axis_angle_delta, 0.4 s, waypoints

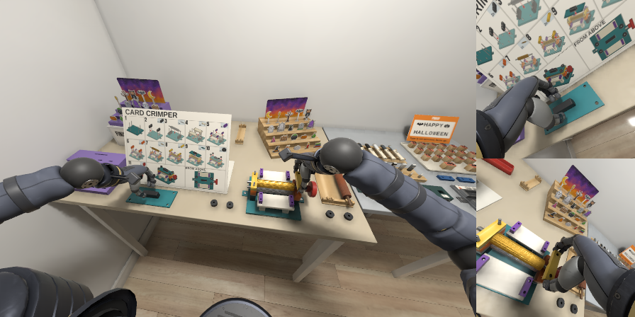R 519 -94 117, 0 0 -100, 99 10 0, 66, tips 15 5 124, 24 86 125, 6 87 125, -10 43 56, -22 41 51. L 393 428 54, 0 -1 -100, -99 -11 0, 32, tips 15 -23 125, 24 -70 125, 7 -70 125, -10 -40 66, -21 -39 60. Base. Camera 131 21 522, 72 18 -67, 25 -97 0

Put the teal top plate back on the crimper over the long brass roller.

right position: 0.0 -0.2 -1.5; rotation: 0.03 -0.03 1.00 0.6; gripper: 5.2; thumb: 0.2 2.5 -0.2; index: -0.1 -1.4 -0.1; middle: 0.0 -1.1 -0.1; ring: 0.0 -0.1 0.0; little: 0.1 0.0 0.1
left position: 0.0 0.0 0.1; rotation: -0.86 0.06 -0.51 0.9; gripper: 3.1; thumb: 0.0 0.0 0.0; index: 0.0 0.0 0.0; middle: 0.0 -0.1 0.0; ring: 0.0 -0.1 -0.1; little: 0.1 0.0 0.0
base: 0.0 0.0 0.0
